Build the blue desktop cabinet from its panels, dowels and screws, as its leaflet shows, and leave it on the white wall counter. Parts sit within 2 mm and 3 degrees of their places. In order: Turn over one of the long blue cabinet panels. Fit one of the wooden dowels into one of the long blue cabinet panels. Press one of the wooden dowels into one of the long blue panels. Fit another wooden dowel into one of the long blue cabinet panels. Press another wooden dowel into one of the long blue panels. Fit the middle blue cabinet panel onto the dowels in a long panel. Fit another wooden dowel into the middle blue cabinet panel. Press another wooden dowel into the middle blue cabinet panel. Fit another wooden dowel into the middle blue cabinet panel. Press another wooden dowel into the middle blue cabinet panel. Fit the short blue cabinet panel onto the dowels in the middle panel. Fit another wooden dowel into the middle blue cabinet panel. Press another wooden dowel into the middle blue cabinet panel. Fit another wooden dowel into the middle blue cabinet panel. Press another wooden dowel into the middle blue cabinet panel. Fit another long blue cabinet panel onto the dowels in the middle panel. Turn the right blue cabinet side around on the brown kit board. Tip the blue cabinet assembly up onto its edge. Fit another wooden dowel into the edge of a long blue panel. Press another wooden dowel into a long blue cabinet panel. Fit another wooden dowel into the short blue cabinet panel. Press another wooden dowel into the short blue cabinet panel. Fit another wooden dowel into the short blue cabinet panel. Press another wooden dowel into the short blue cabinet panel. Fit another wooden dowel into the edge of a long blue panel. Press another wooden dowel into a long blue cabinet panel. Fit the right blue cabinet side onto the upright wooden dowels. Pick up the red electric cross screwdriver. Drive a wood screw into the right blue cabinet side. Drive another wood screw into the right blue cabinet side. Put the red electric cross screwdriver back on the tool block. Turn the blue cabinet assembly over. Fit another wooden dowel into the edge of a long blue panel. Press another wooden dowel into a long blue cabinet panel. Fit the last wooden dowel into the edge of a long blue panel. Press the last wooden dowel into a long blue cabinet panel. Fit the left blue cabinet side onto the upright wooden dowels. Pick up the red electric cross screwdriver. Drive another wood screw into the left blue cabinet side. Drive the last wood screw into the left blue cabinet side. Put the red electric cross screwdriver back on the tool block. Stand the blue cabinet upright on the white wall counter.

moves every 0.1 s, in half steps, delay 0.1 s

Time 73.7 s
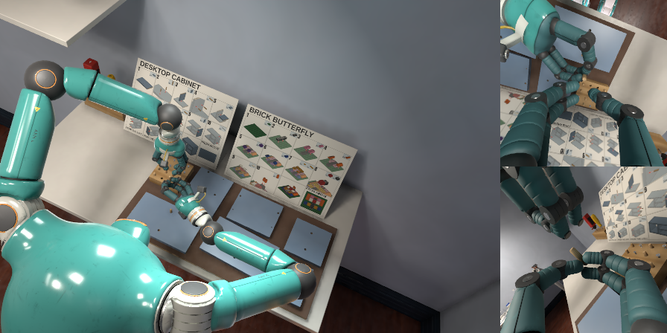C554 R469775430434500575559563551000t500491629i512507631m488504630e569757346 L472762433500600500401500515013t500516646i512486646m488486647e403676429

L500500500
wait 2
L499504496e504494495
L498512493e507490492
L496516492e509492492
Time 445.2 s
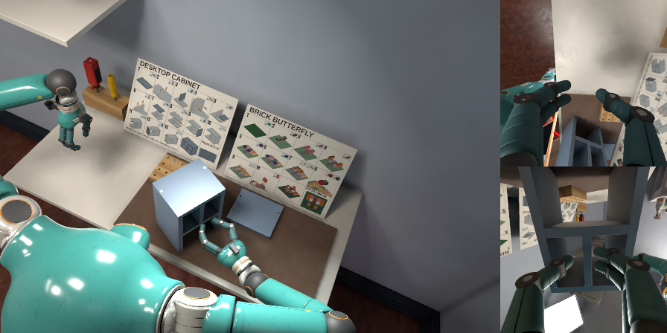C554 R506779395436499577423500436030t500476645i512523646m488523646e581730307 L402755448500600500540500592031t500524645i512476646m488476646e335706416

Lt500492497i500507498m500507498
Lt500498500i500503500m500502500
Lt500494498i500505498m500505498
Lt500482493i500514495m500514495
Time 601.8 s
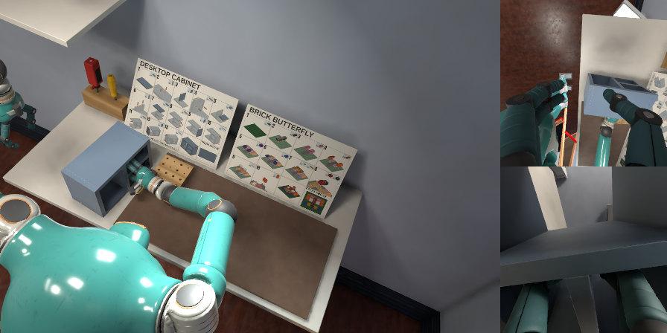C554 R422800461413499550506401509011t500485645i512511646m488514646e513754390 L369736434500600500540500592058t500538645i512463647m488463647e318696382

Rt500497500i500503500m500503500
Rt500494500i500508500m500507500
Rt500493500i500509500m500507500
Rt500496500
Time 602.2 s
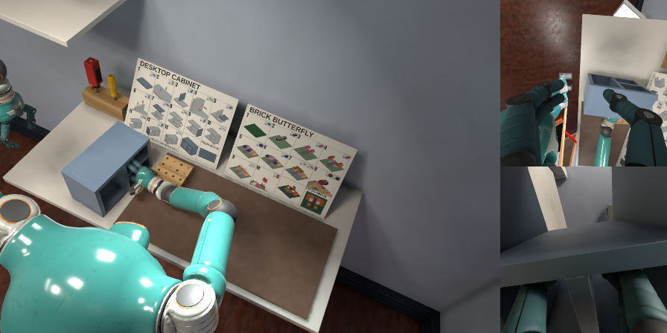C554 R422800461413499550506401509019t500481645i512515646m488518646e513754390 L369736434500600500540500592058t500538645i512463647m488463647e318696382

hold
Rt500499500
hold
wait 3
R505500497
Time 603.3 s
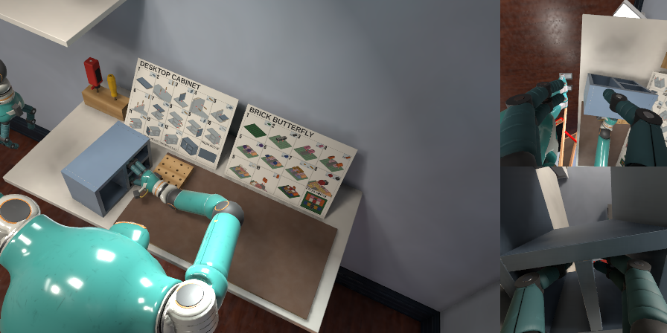C554 R428801457413500550506401510030t500476645i512523646m488523646e519753389 L369736434500600500540500592058t500538645i512463647m488463647e318696382

R566498462t500484500i500516500m500516500e564480482
R561486465t500477500i500524500m500523500e560474483
R544464474t500474500i500527500m500526500e554464487
R528442486t500475500i500528500m500527500e545454491
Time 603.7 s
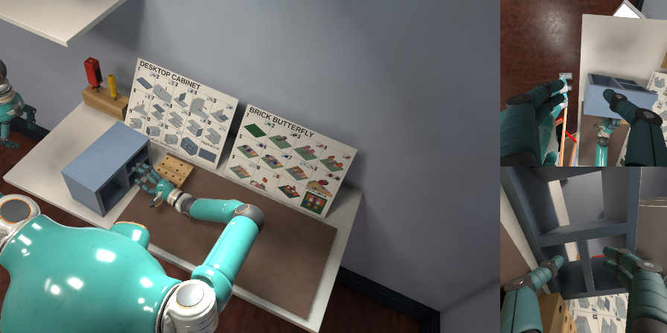C554 R441799449414500550506401510066t500458645i512541647m488541647e533750385 L369736434500600500540500592058t500538645i512463647m488463647e318696382

R515444492t500482500i500519500e531458495
R508454496e520466498
R503468499e511476497
R502478501e507486498
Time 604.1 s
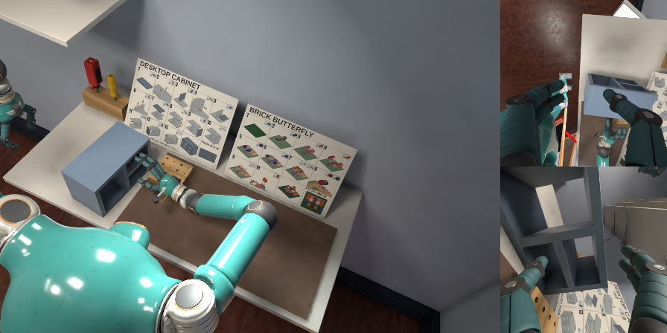C554 R444788448413500550506401510110t500436646i512563647m488563647e540741383 L369736434500600500540500592058t500538645i512463647m488463647e318696382

R502488501t500499500e504492499
Re502500501
hold
hold
R513492492
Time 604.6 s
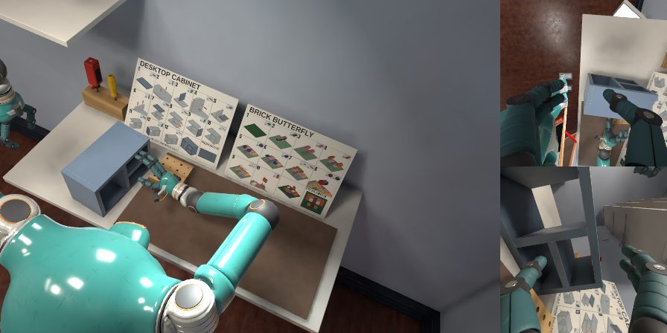C554 R444786448413500550506401510111t500435645i512564647m488563647e541739383 L369736434500600500540500592058t500538645i512463647m488463647e318696382

R528482484
R543472476
R551466470e544460472
R548470473e537460474
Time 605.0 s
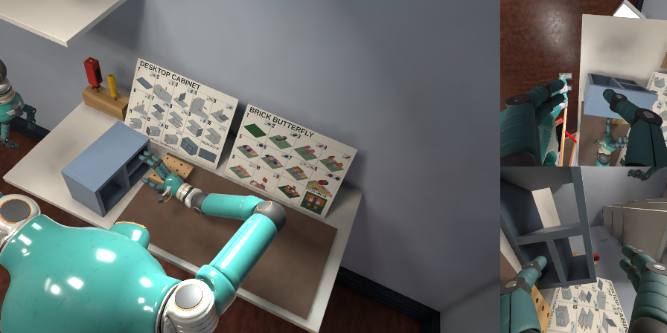C554 R450782445413500550506401510111t500435645i512564647m488563647e547735380 L369736434500600500540500592058t500538645i512463647m488463647e318696382

R536474480e530470478
R526484485e522482484
R518488489e514486488
R510492495
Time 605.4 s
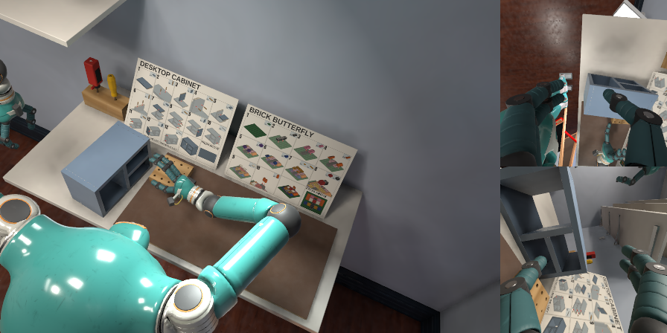C554 R458777440413500550506401511111t500435645i512564647m488563647e554729375 L369736434500600500540500592058t500538645i512463647m488463647e318696382

hold
hold
hold
hold
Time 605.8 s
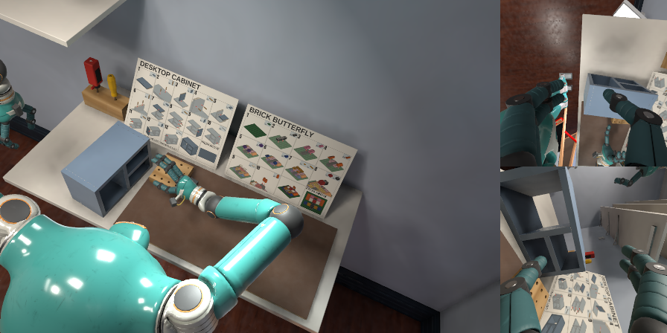C554 R460776439413500550506401510111t500435645i512564647m488563647e555728374 L369736434500600500540500592058t500538645i512463647m488463647e318696382

hold
hold
hold
hold
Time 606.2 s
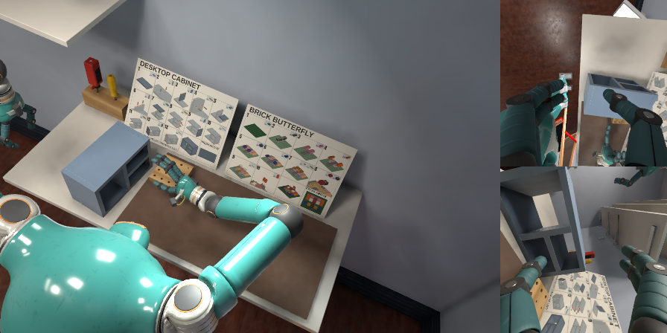C554 R460776439413500550506401510111t500435645i512564647m488563647e555728374 L369736434500600500540500592058t500538645i512463647m488463647e318696382

hold
hold
hold
hold
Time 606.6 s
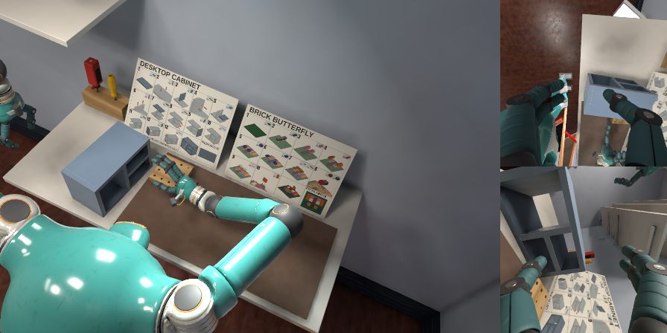C554 R460776439413500550506401510111t500435645i512564647m488563647e555728374 L369736434500600500540500592058t500538645i512463647m488463647e318696382

done
